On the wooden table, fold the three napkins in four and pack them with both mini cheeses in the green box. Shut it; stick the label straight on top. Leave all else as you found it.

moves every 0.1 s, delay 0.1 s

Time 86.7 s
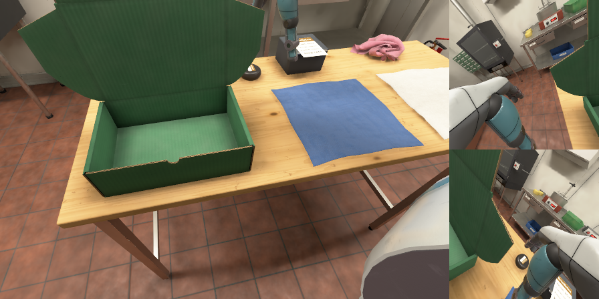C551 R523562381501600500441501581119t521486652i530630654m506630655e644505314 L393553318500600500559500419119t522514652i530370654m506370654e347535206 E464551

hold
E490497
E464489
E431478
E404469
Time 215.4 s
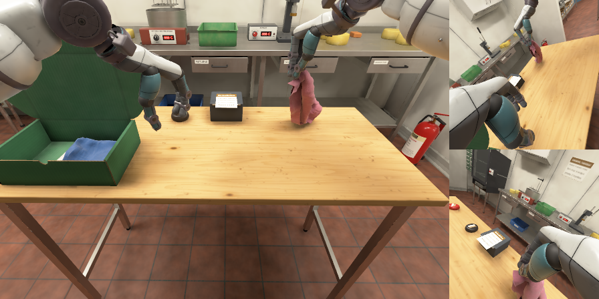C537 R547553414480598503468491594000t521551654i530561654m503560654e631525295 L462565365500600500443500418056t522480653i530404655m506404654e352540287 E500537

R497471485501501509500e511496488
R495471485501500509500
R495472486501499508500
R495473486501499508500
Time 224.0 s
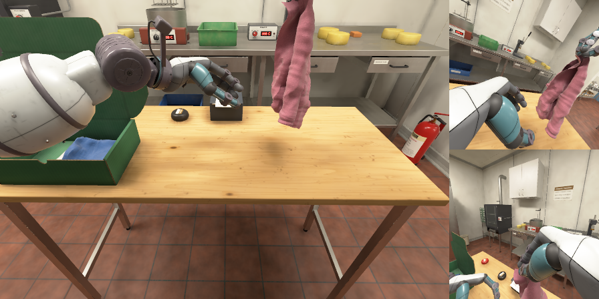C537 R534505391439579506471471591000t521551653i530561654m503560654e640521284 L501557377583555491490500401056t522480653i530404655m506404654e361562294 E500537

R506505521501501499500 L496500499501501503500
R507505523 L495499499501501503500
R507506526e490500511 L495500498500501504500
R508508528500501499500 L494499498500501504500
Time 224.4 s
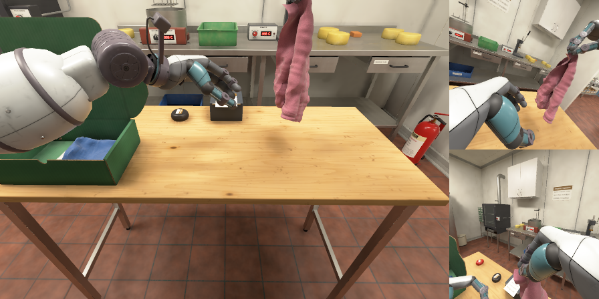C537 R537507400440580507472470591000t521551653i530561654m503560654e637522289 L499557377580559491488501401056t522480653i530404655m506404654e361560293 E500537

R509509528 L494499498501501505500
R509510527501501499500 L494499498501501505500
R509511528501501498500 L494499498501501505500
R510511527 L493500498501502506500
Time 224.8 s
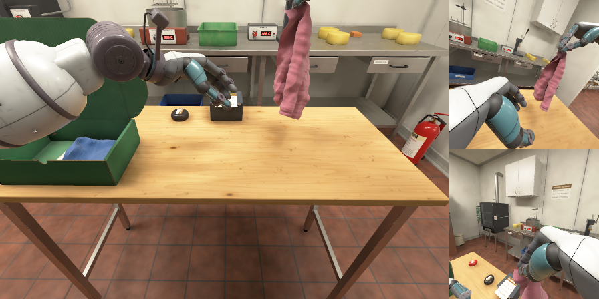C537 R540511412441580508472471591000t521551653i530561654m503560654e632523294 L496557376576564490487501401056t522480653i530404655m506404654e360558293 E500537

R510512526501501499500e488502511 L492499498501502506500e498489500
R510514525501501498500e489502510 L492499498501501507500e498489500
R510515522e490503509 L492498497501501507500e498489500
R509516519501501498500 L493498497501502507500
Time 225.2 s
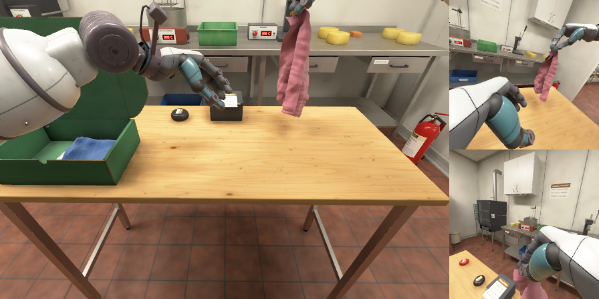C537 R545516423443582509472471591000t521551654i530561654m503560654e626524299 L493557375570571490485501401056t522480653i530404655m506404654e359554293 E500537

R509517516 L493499497501502507500
R507516512501501498500 L493499497501502507500
R506518509 L493499497501502507500
R506517506501501498500 L493499497501502507500
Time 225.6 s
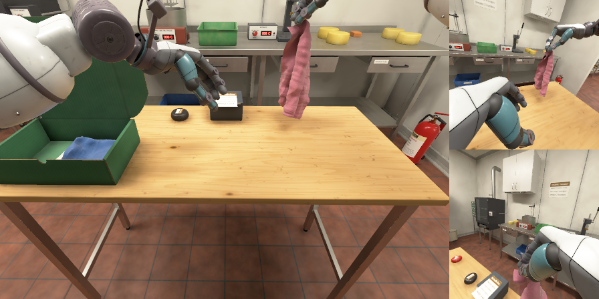C537 R549524431445583510472471591000t521551654i530561654m503560654e623528302 L489557373561579489482501402056t522480653i530404655m506404654e358549293 E500537

R506518502501501498500 L494499497501502508500
R505519496501501497500 L494500496502503509500
R504520491501501497500e513504490 L495501496502503511500
R504521486501501497500e517503486 L494502496503504512500
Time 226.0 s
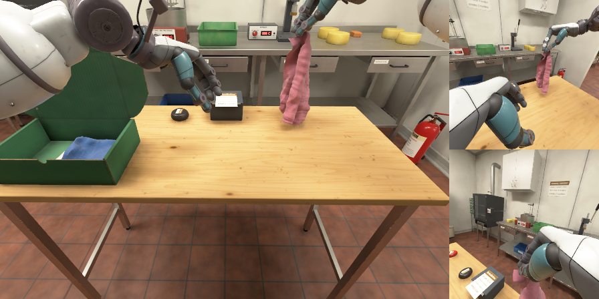C537 R551532431448585512472470591000t521551654i530561654m503560654e627531300 L486557372550586489478500402056t522480653i530404655m506404654e359545293 E500537

R504521482501501497500 L495502496503504512500
R503523479501501496500 L495503496503504511500
R501522478501501496500 L497502497503504511500
R500522478500501496500 L497503497502503510500
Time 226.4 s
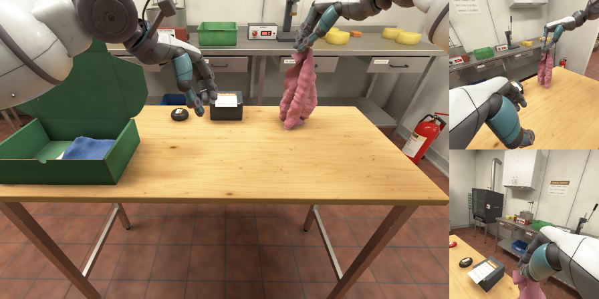C537 R553541424452587514472470591000t521551654i530561654m503560654e633532294 L483558370537593490473501404056t522480653i530404655m506404654e360542295 E500537

R500522479500500496500 L498502497502501508500
R500522479500500496500 L498502497502500506500e501493501
R499522478500500496500 L498502497501500504500
R499521477500500496500e513501484 L498502497501500504500
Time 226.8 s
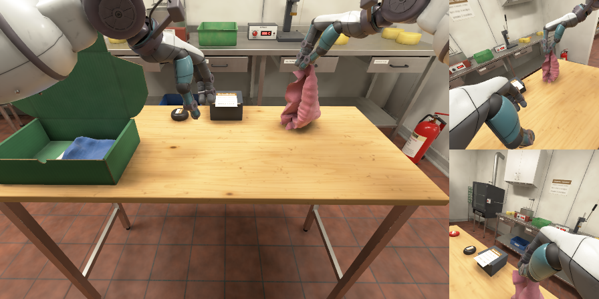C537 R553552414459590515471471591000t521551654i530561654m503560654e642535285 L481560369524597493471500404056t522480653i530404655m506404654e361539296 E500537

R499521476500500496500e512501485 L498502497501500504500
R499521475500499496500e512501484 L499501498501500504500
R500522475500499496500 L499502498501500504500
R499521475500500496500 L500501498501501504500
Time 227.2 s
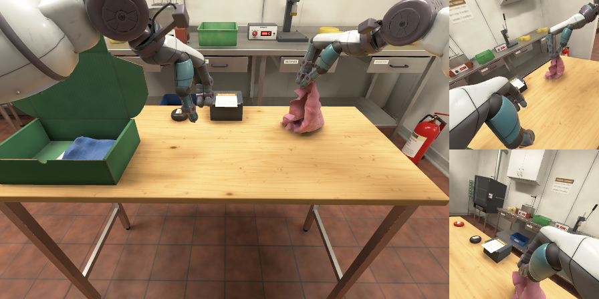C537 R553561403464592516469472591000t521551654i530561654m503560654e647536278 L480561368519598494471500404056t522480653i530404655m506404654e362537297 E500537

R499521475499500496500 L500502498501500505500
R499520475499500495500 L500501498501500505500
R499521474500500495500 L500502498501500504500
R499521474500500496500 L500502499502500504500
